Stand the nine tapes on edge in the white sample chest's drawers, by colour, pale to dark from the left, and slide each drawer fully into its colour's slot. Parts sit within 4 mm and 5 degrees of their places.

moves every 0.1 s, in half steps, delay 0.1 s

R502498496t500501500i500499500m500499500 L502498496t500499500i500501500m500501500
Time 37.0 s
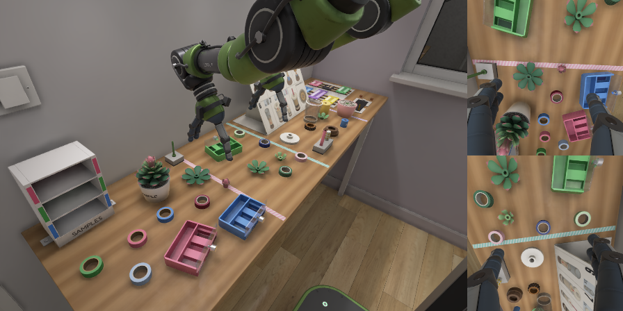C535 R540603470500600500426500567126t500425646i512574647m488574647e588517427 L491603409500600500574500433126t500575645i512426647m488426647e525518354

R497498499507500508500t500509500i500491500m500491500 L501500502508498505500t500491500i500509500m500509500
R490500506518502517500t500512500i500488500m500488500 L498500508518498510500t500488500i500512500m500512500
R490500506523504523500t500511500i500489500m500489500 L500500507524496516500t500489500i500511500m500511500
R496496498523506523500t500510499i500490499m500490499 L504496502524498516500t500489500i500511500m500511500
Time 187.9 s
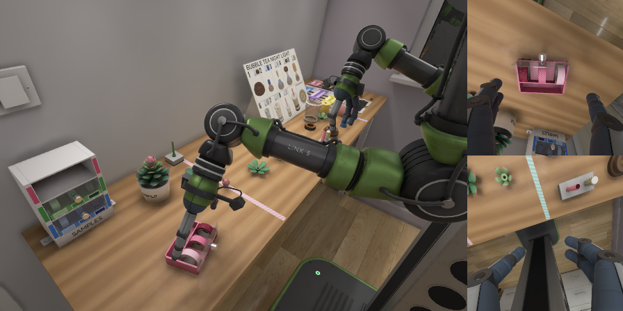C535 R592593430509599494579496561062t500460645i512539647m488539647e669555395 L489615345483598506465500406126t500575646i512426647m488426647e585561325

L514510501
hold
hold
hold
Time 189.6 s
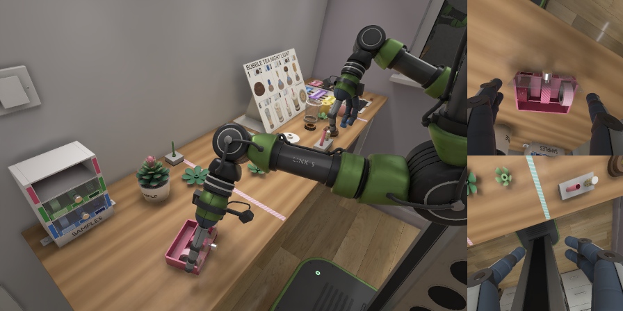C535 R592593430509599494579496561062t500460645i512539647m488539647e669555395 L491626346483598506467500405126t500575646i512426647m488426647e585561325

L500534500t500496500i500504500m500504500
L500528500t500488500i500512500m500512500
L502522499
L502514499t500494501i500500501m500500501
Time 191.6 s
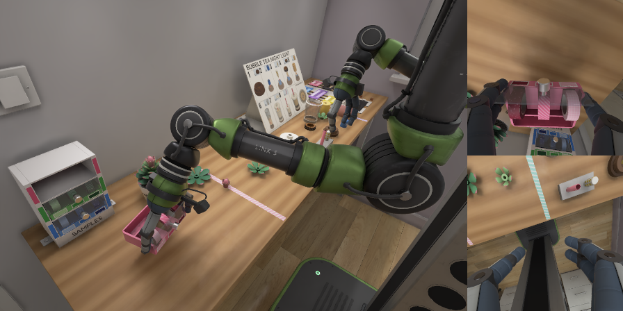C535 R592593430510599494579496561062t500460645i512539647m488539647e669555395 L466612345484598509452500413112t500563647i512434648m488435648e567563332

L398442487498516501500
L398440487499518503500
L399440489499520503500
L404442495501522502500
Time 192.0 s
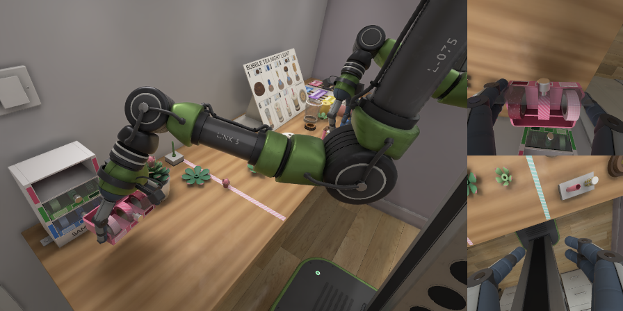C535 R592593430510599494579496561062t500460645i512539647m488539647e669555395 L451604343485598510444500417112t500563647i512434648m488435648e555562335

L412448502500524500500
L430460509501522502500
L450474513501518502500
L473486510
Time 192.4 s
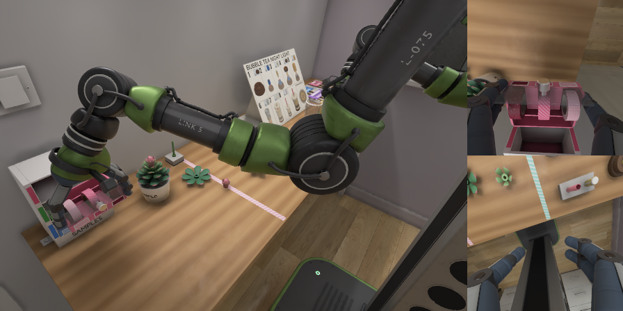C535 R591593430510599494579496561062t500460645i512539647m488539647e669555395 L435596344487598512433500426112t500563647i512434648m488435648e539558337

hold
hold
hold
hold
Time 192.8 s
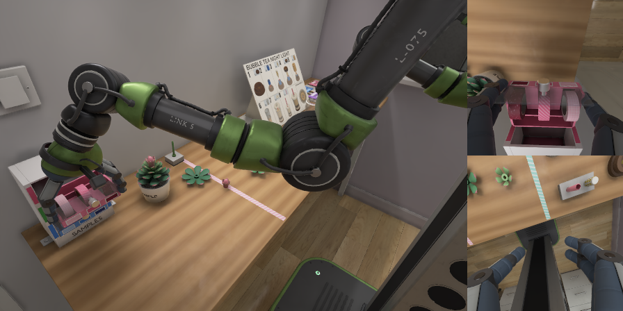C535 R592593430510599494579496561062t500460645i512539647m488539647e669555395 L434596345487598513431500427112t500563647i512434648m488435648e537557337

hold
L503498501500502500500
L504496500
hold
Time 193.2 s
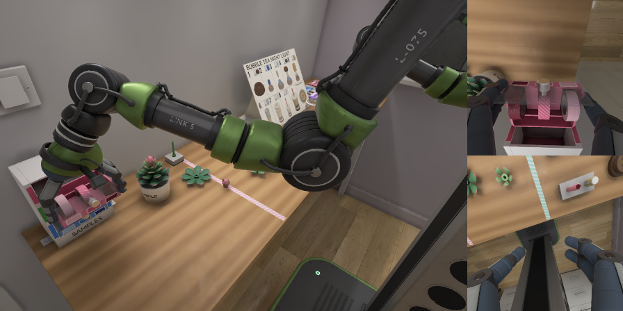C535 R591593430510599494579496561062t500460645i512539647m488539647e669555395 L434596345487598513431500428112t500563647i512434648m488435648e537557337

L504496500
hold
hold
L494498506500498500500
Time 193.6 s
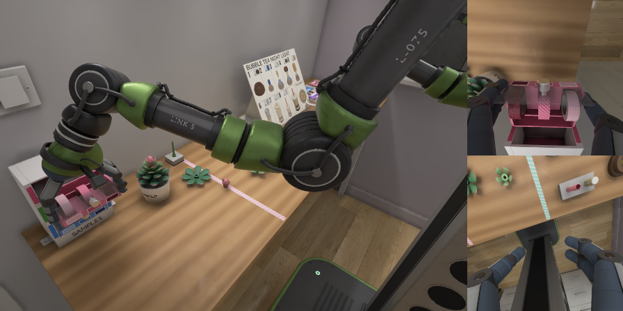C535 R592593430510599494579496561062t500460645i512539647m488539647e669555395 L434596345487598513431500428112t500563647i512434648m488435648e537557337

L486500512497498499500
L477500517
L475502521499498498500
L476500522500498500500
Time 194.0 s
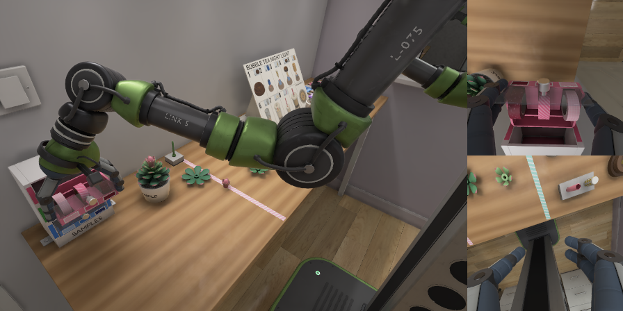C535 R591593430510599494579496561062t500460645i512539647m488539647e669555395 L431596347488599511431500427112t500563647i512434648m488435648e533556338

L476498522
L474498523
L470496525
L468498529
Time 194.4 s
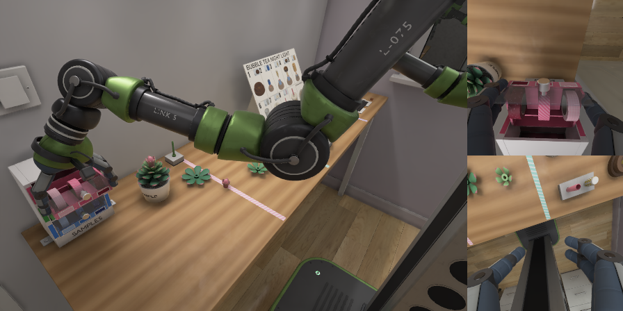C535 R591593430510599494579496561062t500460645i512539647m488539647e669555395 L427596351488599511432500427112t500563647i512434648m488435648e530554340

L466498530
L470500528
L474498523
L480498518
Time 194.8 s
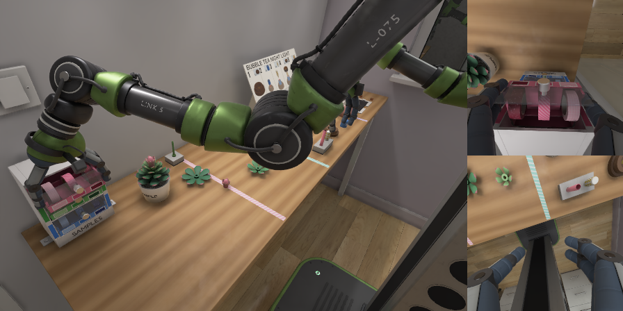C535 R591593430510599494579496561062t500460645i512539647m488539647e669555395 L420597356488599511432500427112t500563647i512434648m488435648e523550343

L487498514
L493496508
hold
L501498502
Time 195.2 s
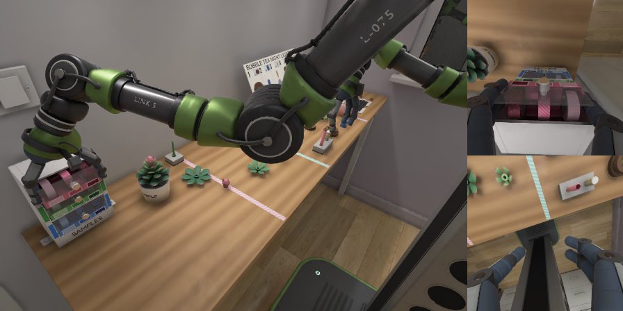C535 R592593430510599494579496561062t500460645i512539647m488539647e669555395 L418597358488599511432500427112t500563647i512434648m488435648e521549344

hold
hold
Lt500475502i500523503m500522503
Lt500492502i500508502m500507502
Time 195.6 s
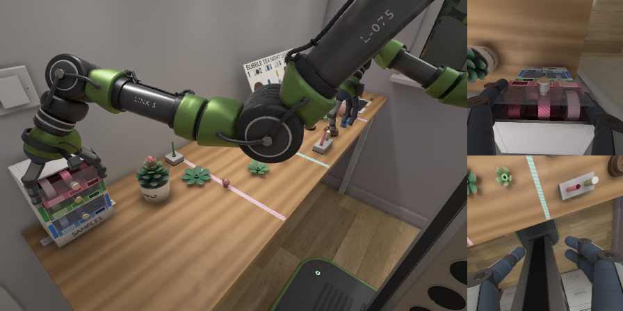C535 R592593430510599494579496561062t500460645i512539647m488539647e669555395 L418597358488599511432500427112t500563647i512434648m488435648e521549344

Lt500501500i500499500m500499500
L502496499t500502500i500498500m500498500
L504484498t500502500i500497500m500497500
L507470496t500503501m500496501
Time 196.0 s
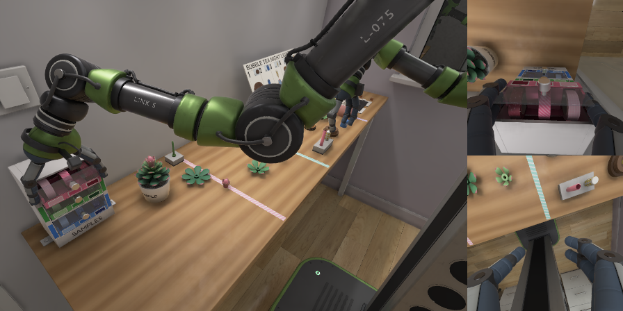C535 R592593430510599494579496561062t500460645i512539647m488539647e669555395 L418597358488599511432500427117t500566647i512432648m488433648e521549344

L517458489t500507500i500497500m500495500
L529460478t500507499i500497499m500495499
L540474460500498500500i500497499
L543492445500496500500
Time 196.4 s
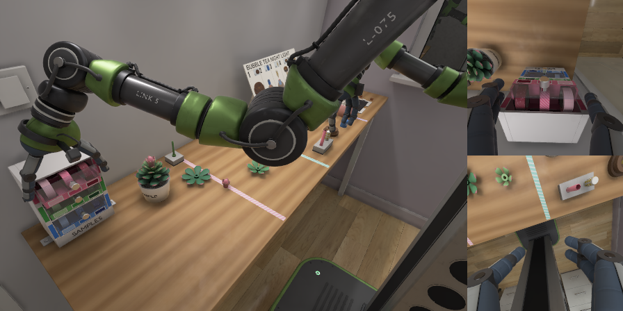C535 R591593430510599494579496561062t500460645i512539647m488539647e669555395 L421591356487599511432500427126t500573646i512428647m488427647e522550343

L522510436502494499500
L493518436503492501500t500501500i500499500
L466518455501492502500
L454512477501492502500
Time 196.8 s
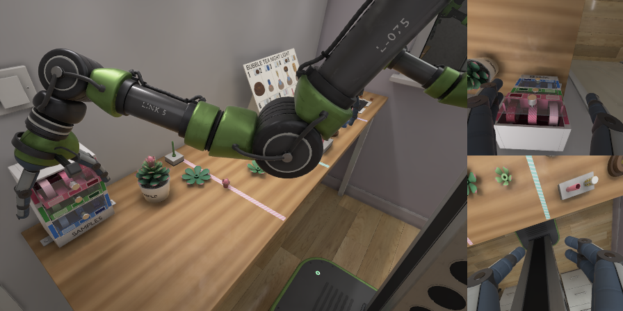C535 R592593430509599494579496561062t500460645i512539647m488539647e669555395 L423592345487598512434500424126t500575646i512426647m488426647e526552339

L455506501
L462500514
L470498521
L477496521
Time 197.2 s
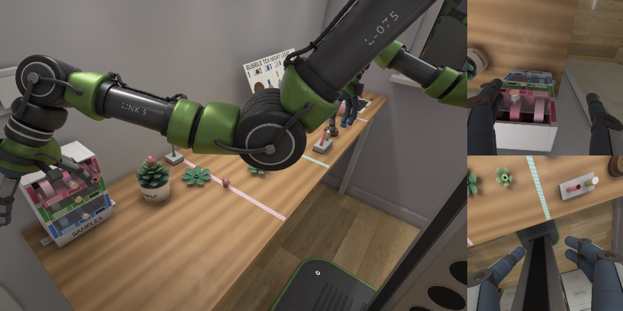C535 R591593430510599494579496561062t500460645i512539647m488539647e669555395 L415594345486598512437500423126t500575646i512426647m488426647e520549339

L481496519
L485498515
L488498511
L490498510m500501500
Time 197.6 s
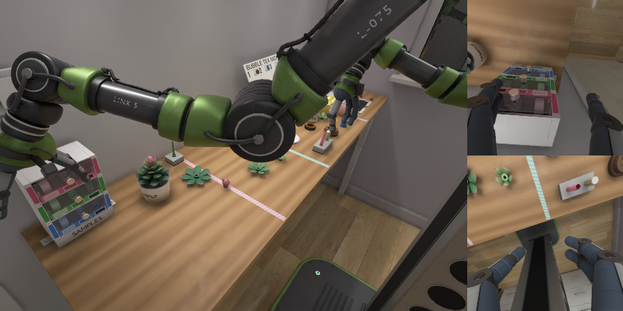C535 R592593430510599494579496561062t500460645i512539647m488539647e669555395 L412594348486598512437500423126t500575646i512426647m488425647e516546341

hold
hold
hold
hold
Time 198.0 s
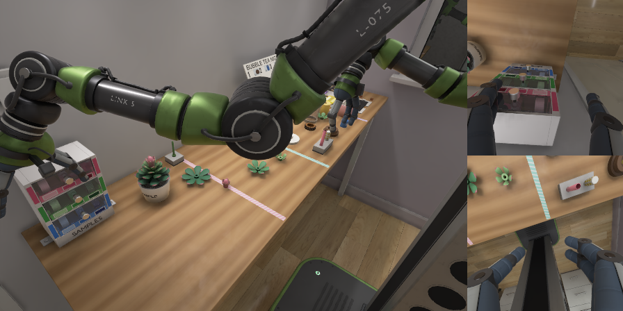C535 R592593430510599494579496561062t500460645i512539647m488539647e669555395 L411594349486598512436500423126t500575646i512426647m488425646e515545341

L511496494
L526496481
L550486462
L569474447
L575452441
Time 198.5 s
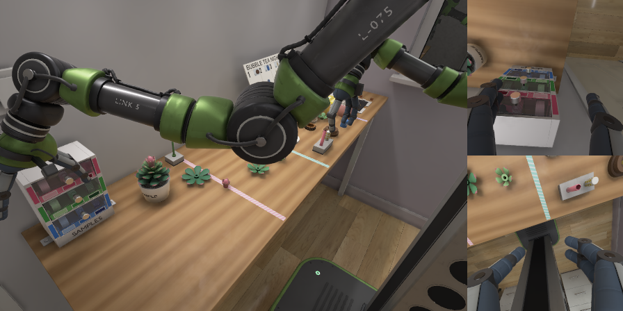C535 R591594431510599494579496561062t500460645i512539647m488539647e669555395 L415593345486598512436500423126t500575646i512426647m488426647e521550339

L571438443
L556440456
L538452470
L521470484
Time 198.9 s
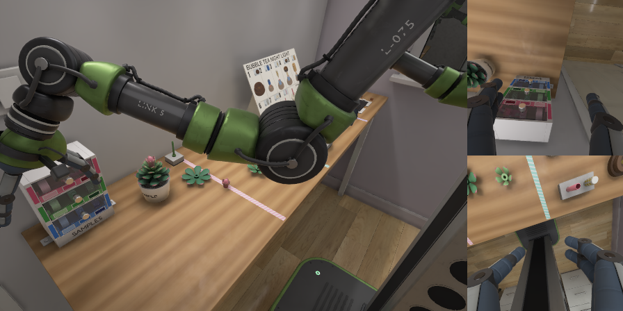C535 R592593430509599494579496561062t500460645i512539647m488539647e669555395 L426584336485598512437500423126t500575646i512426647m488426647e528554336

hold
hold
hold
hold
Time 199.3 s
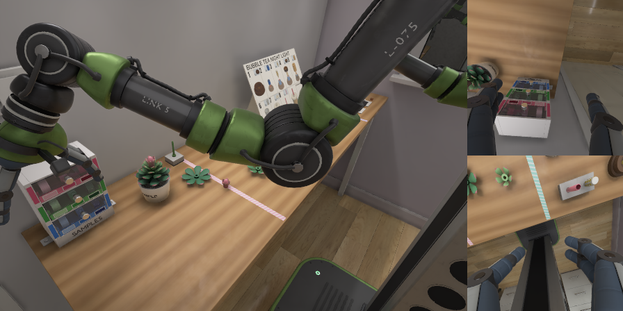C535 R591593430510599494579496561062t500460645i512539647m488539647e669555395 L428581335486598512437500423126t500575646i512426647m488426647e528554335

hold
L503498501
hold
hold
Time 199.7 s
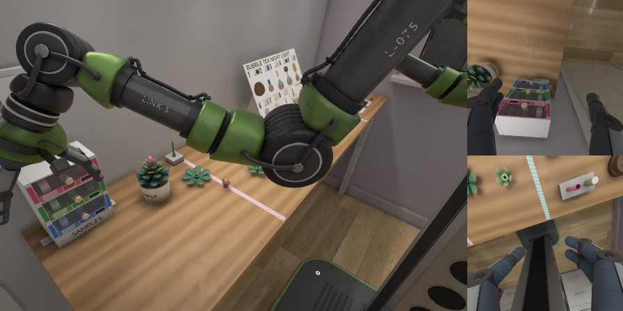C535 R592593430510599494579496561062t500460645i512539647m488539647e669555395 L428581335486598512437500423126t500575646i512426647m488426647e528554335

hold
hold
hold
hold
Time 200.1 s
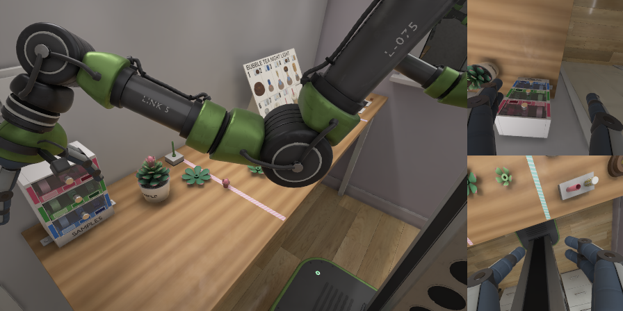C535 R592593430510599494579496561062t500460645i512539647m488539647e669555395 L428581335486598512437500423126t500575646i512426647m488426647e528554335

done
